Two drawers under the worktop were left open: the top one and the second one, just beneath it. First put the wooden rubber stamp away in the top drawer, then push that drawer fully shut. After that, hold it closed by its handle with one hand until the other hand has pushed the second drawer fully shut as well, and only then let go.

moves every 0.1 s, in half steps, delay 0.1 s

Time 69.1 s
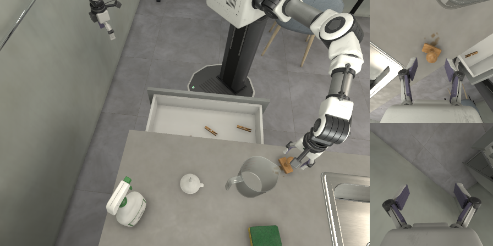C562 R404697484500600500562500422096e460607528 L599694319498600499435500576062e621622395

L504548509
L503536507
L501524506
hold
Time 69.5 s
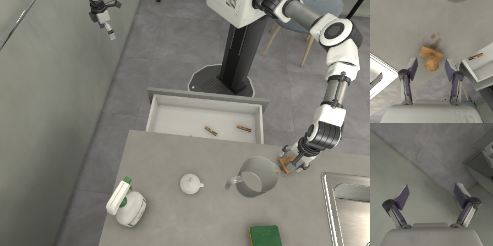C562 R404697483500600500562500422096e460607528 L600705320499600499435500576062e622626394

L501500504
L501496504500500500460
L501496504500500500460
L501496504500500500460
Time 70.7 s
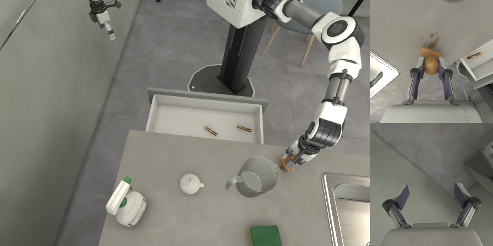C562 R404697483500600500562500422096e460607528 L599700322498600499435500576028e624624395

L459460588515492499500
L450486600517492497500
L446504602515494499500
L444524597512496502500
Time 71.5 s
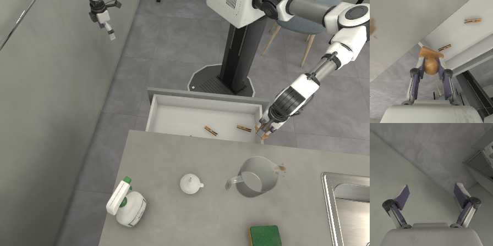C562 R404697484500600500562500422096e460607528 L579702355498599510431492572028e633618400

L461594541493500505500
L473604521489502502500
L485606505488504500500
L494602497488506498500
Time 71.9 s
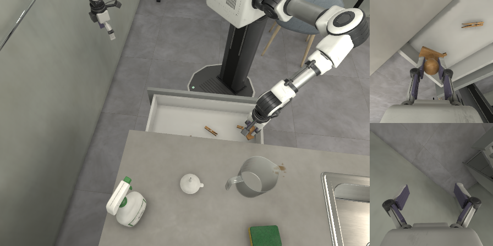C562 R404697484500600500562500422096e460607528 L571722361497600505432494573028e626619397

L499588494488506498500
L501566496
L502544500
L502528502
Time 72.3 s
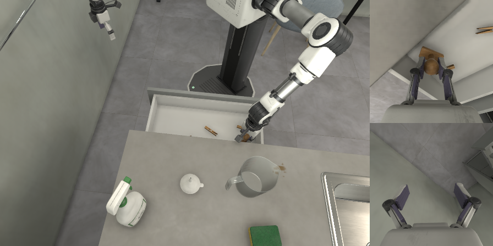C562 R404697483500600500562500422096e460607528 L571739360498600499434500575028e613624393

L501520504
hold
L501502504
hold
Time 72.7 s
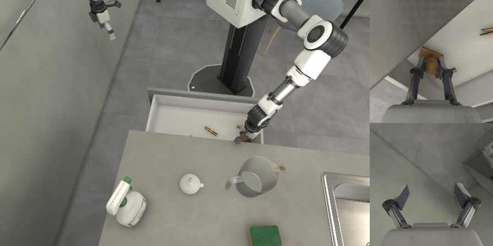C562 R404697484500600500562500422096e460607528 L571742360498600499434500575028e610626392

hold
L504502503500500500528
hold
hold
hold
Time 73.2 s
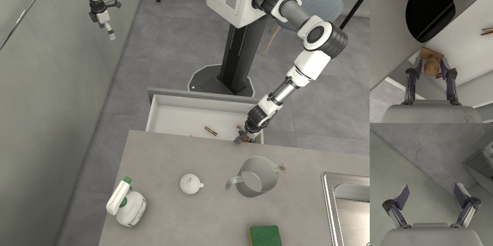C562 R404697483500600500562500422096e460607528 L571743360498600499434499575053e610626391

L501496504
hold
R504498501500502498460 L501490504
R509500496499504496460 L501478504
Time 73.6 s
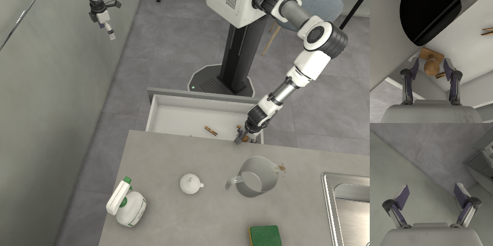C562 R404697484500600500562500422096e460607528 L571742360498600499434499575057e610626391

R519500487500508490460 L501454504
R529500477500512480469 L501424504
R539500467501516474500 L503400505500494502484
R544502462500520469500 L503388505503484505500
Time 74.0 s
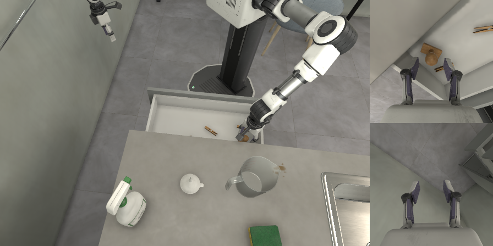C562 R409697479510599500556494418053e460609526 L571732360498600499434500575057e617623393

R547502458498522469500 L507384495504478509500
R547502456498524467500 L508384477502478513500
R547502456498522467500 L511392455495480515500
R547502458498522467500 L508402436487484516500
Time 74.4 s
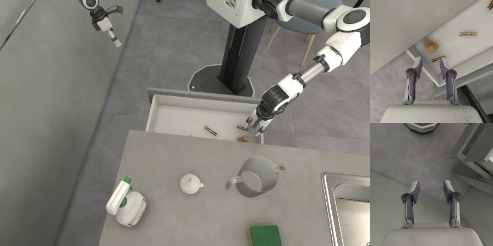C562 R418698470531595497540484410053e458618521 L572709357491600499424494565041e633620399

R547502458498522467500 L509408424480488519500
R547500458498522467500 L510412418476490520500
R549500459498524467500 L512414415473488523500
R549500459498524467500 L515416411473488523500
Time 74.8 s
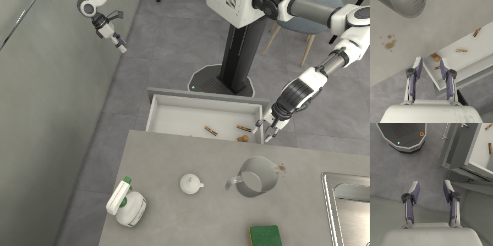C562 R427698461551586490522476405053e457628517 L573691341478596484420492559041e641621402

R548502460499522465500 L518422410471486525500
R549502459499522465500 L521428404469486525500
R544502460498522467500 L523446403470488521500
R542500463497520471500 L525464401471490513500
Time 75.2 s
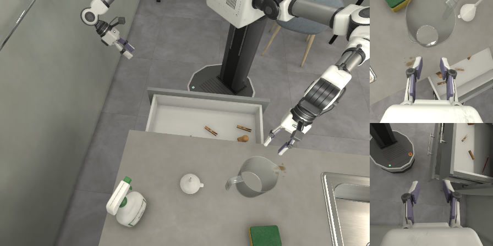C562 R437698451567572481501474403053e456637515 L577676321465586464417488554041e644622404

R534500472499516475500 L522484419474492507500
R524500480499512482500 L515494442479494502500
R514500492 L510498469
R508498502499502496500 L504498489494498499500
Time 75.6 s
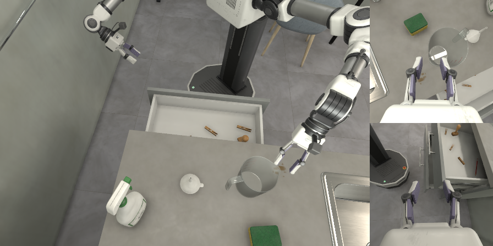C562 R443699445575561474487475404053e457643513 L580674306463579451415492552041e640620402

hold
hold
hold
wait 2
R503498507 L502496509
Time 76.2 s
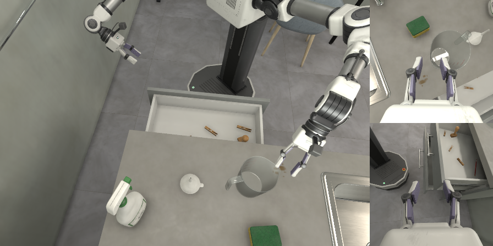C562 R443699445575560473487474404053e457644513 L581674305464578449414493551041e638620401

R504498509 L504494511
R504496509 L502494511
R505496507 L502496509
hold
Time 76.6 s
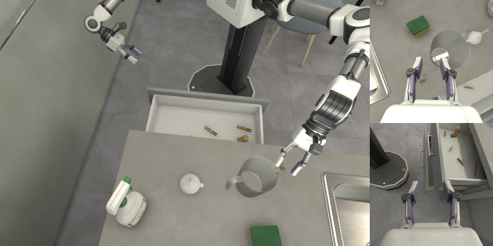C562 R443699446575560473487474404053e457642513 L581673305464578449414493551041e640621402

hold
hold
L496506499
L491516492
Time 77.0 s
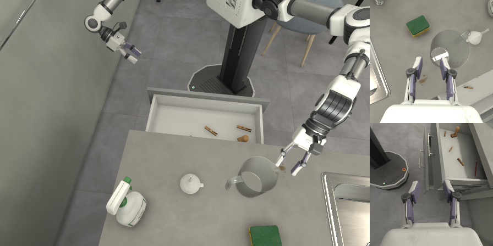C562 R443699446575560473487474404053e457642513 L581674306464578449414493551041e640621402

L485532483
L480542476
L477546471
L479542473
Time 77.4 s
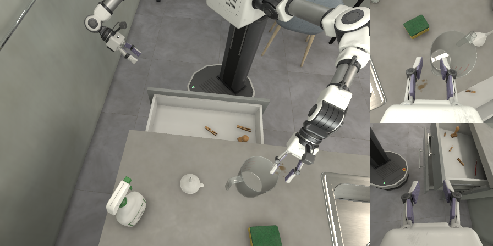C562 R443699446575560473487474404053e457642513 L577681301464578450414493551041e632619399

L483532480
L488524488
L494510497
hold
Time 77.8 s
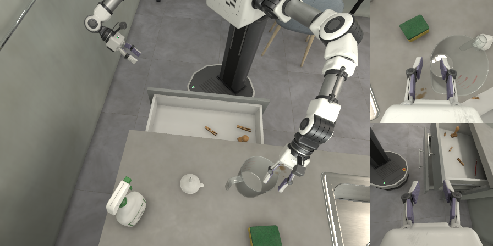C562 R443699446575560473487474404053e457642513 L574688296464578450414493551041e621621395

hold
L501496506498500500460
hold
hold
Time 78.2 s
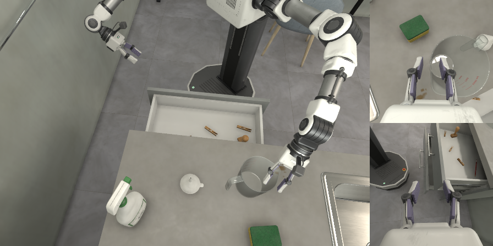C562 R443699446575560473487474404053e457642513 L574688296464578449414494551029e620621395

hold
hold
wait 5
L502494509
hold
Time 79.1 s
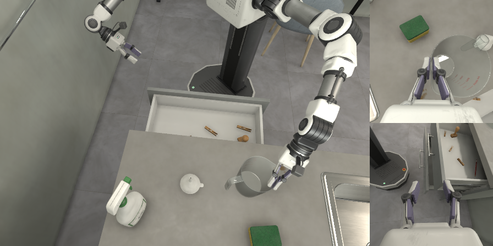C562 R443699446575560473487474404053e457642513 L574688296464578449414494551005e620621395

L503494507
hold
hold
hold
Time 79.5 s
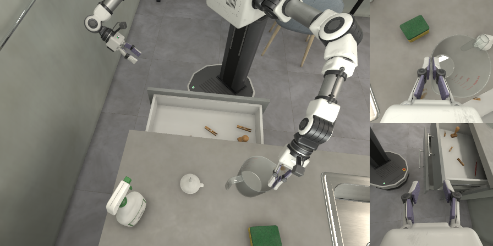C562 R443699446575560473487474404053e457642513 L574688296464578449414494551005e620621395

R506498501500504498500 L503482507
R511498494499506494500 L500468510502502502500
R520500483498508487500 L488448522504510503500
R529500475500512480500 L472440537508518502500
R535500468501516474500 L446452559508528502500
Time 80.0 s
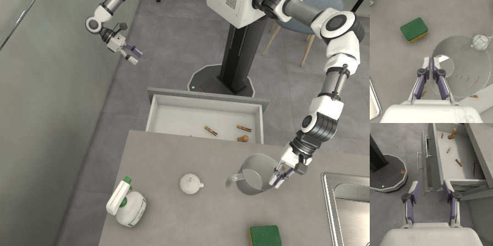C562 R445699443577557471482475405053e457643512 L573683297462578451416493553005e621619396

R540500463499520471500 L424472575508534502500
R541500459500520469500 L412488585506538503500
R543498459500522469500 L410496588504540503500
R541498459500522469500 L411502591501538504500
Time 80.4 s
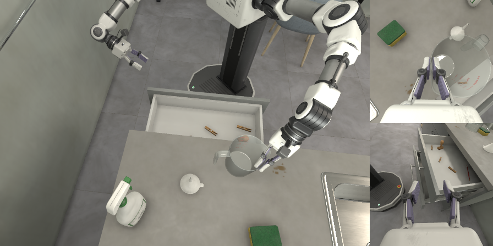C562 R452699435582542461466480408053e459648510 L559677309453580464429490570005e620613398

R541496459500522469500 L413504589499536504500
R540498461500520469500 L417504592499534506500
R538498461499520471500 L417506594499534506500
R535498464499518473500 L420506597499532504500
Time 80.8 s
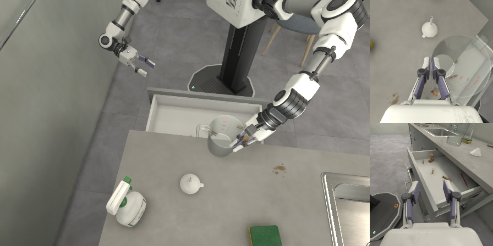C562 R460699426583524449450490414053e462650507 L542678326444579476449489585005e616608400

R530498469498516477500 L423508595497530504500
R524498480499512482500 L424510599499528504500
R516498491498508487500 L426512600499526504500
R506498499 L428514598499524504500
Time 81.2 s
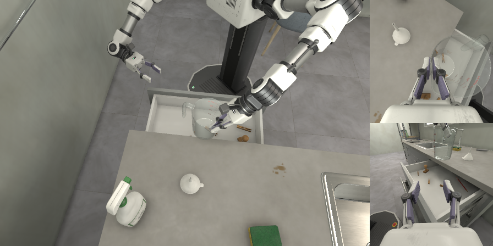C562 R466699418580511441440499420053e466652504 L525680345438578487468490594005e609602403

L430514598500522502500
L430518598498520500500
L430520598498518500500
L433522591498514500500
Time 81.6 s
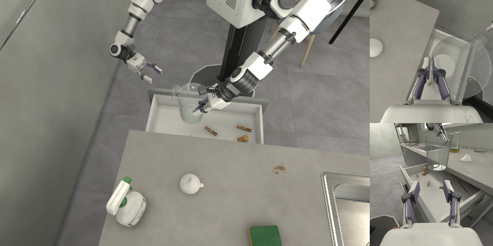C562 R467699418579508439439500421053e466653504 L510683364436577495482491598005e596596407

L440520580498512498500
L456516559498508498500
L472510539
L488504520500502500500
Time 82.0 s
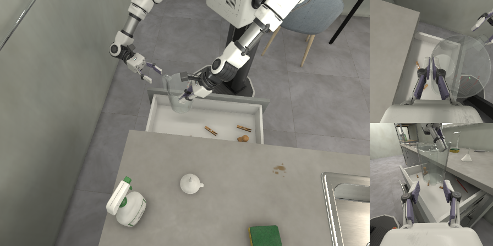C562 R467699418579508439439500421053e466653504 L498688379438578498490494599005e580591414

hold
L501498504
hold
R501498504500502500500 L499498504502500500500
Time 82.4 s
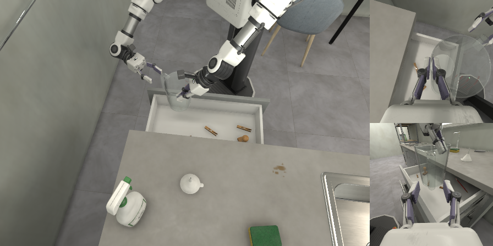C562 R467699418579508439439500421053e466652504 L497689381438578499491494599005e577591415

hold
hold
hold
hold
hold
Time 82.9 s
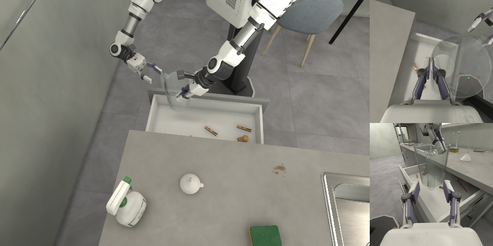C562 R467699418578509439438500421053e466652504 L496689381438578500491493599005e577591415

R501494504 L500496502
hold
L500498502
L502498502
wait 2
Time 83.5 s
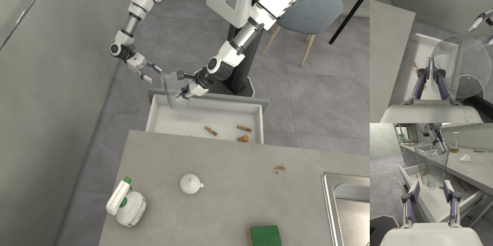C562 R467699418578509439438500421053e466652504 L496689381438578500491493599005e577591415

R509498498
R516500493500498498500
R525502485501498496500
R533502478
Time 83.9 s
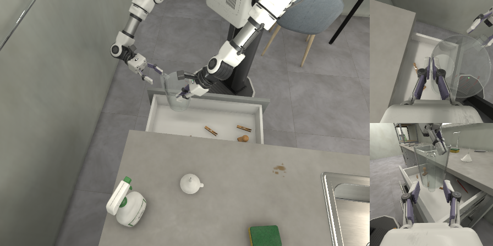C562 R469699416579508439439501421053e467653503 L496689381438578500491493599005e577591415

R538502475500500498500
R537500477
R530500483
R522500490
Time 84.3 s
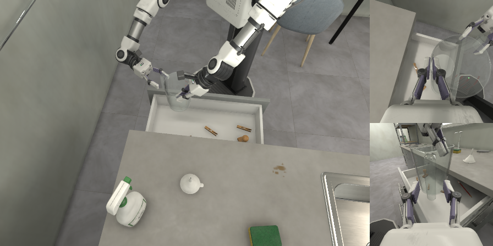C562 R476700410579507440439502420053e471656500 L496689381438578500491493599005e577591415

hold
hold
R501496504
R501496504500500500460
R501496504500500500460
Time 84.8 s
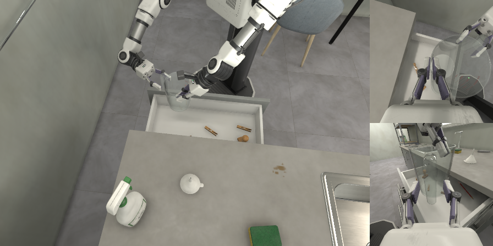C562 R477700409579507440439502421053e472656499 L496689381438578500491493599005e577591415

R501498504500500500460
R501498504500500500460
hold
hold
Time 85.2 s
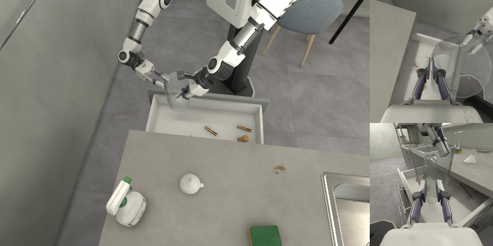C562 R477700409579507440439502420020e472657499 L496689381438578499490493599005e577591415

hold
hold
R503496505 L501498504500502500526
hold
hold
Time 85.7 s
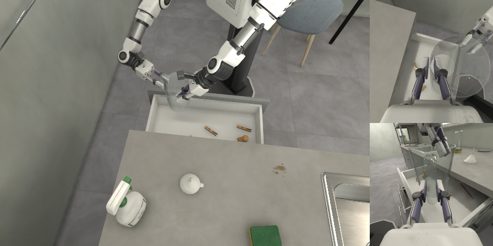C562 R478700409579508440439502421020e472657499 L496689381438578499491494599021e577591415

hold
L504492503
L511484504
L526466505
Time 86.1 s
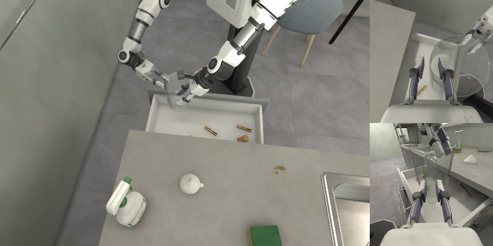C562 R478700409579508440439502421020e473656499 L497688381438578500491493599032e578591415

L542446504
R502496513498502498500 L555436490
R497496524 L559436467
R489496545497506495500 L554456464498500491500
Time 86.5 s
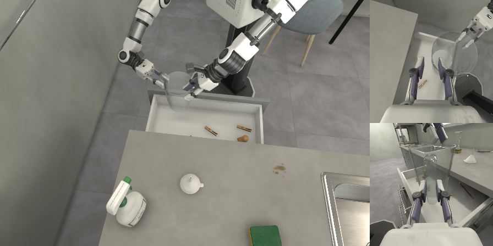C562 R477700410579507439439502421020e473655499 L505678379437578500491493599032e590587415

R480494572493510493500 L546486484494500478500
R475492595492518490500 L534516527494502466500
R474490611494526491500 L524534564495506462500
R481494617499530494500 L520544587499510463500
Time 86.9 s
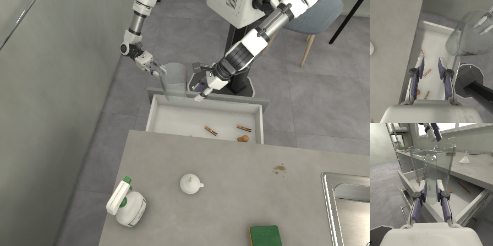C562 R473700424572501430430503428020e469643502 L514677378450586498492497600032e597586416

R490500616502534498500 L518550597501512465500
R498512614504534503500 L517552599503510466500
R503524613507536505500 L519556600504508468500
R503540611509536504500 L522558598504508470500
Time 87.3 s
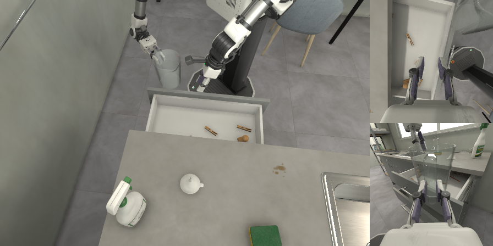C562 R471701447552502414414504448020e465627510 L517687398472596501498499600032e584580425

R503556602511534504500 L524560594502506470500
R503572590511534504500 L528564589500504469500
R499584579513534507500 L531570581498502469500
R499596569515534505500 L537578574496502469500
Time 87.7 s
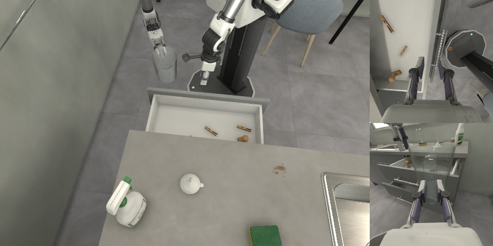C562 R471713467528511405404504472020e458627516 L522700416493600502501499600032e564579437

R496602560518534503500 L537582562494502468500
R498602555520532504500 L536590548490502468500
R498598551520530504500 L530598532486504465500
R500578541516524503500 L520598514486508469500
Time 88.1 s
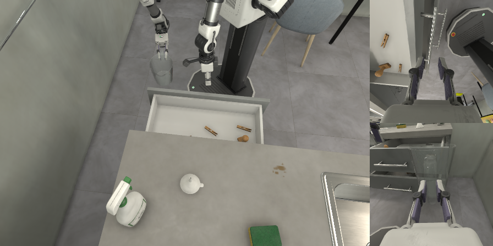C562 R470733479505524403400502496020e452643518 L529718427516599495503505600032e540588450

R503554527512516502500 L507594497487510475500
R503528515506508503500 L498574489487508481500
R503510505502504500500 L498548487490506488500
L500524492
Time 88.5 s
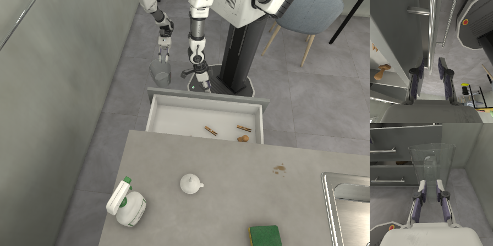C562 R470744484494531405400501506020e452653517 L530736427533593485510512599032e523608454

L500508498
hold
hold
R502498502498500502500 L502498500
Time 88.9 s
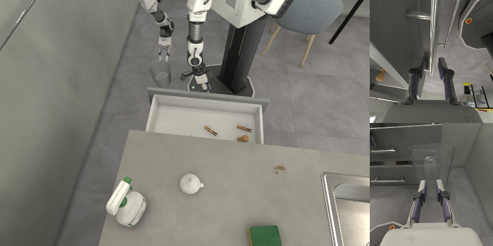C562 R470744484494531405400501507020e452654517 L530738426534593483511514598032e521611453

hold
hold
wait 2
R502498498
R501500496 L502500498
